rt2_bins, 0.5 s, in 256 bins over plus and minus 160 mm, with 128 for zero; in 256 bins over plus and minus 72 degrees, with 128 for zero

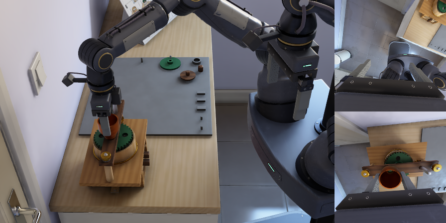R 601 -106 223, -1 0 -100, -29 -96 0, 58. L 268 220 493, 0 0 -100, 0 -100 0, 110. Base. Camera 653 864 1070, -17 -74 -65, -97 25 -4

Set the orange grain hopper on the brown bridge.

0 128 128 123 128 128 128 87 128 128 128 128 128 128 0 128 128 128
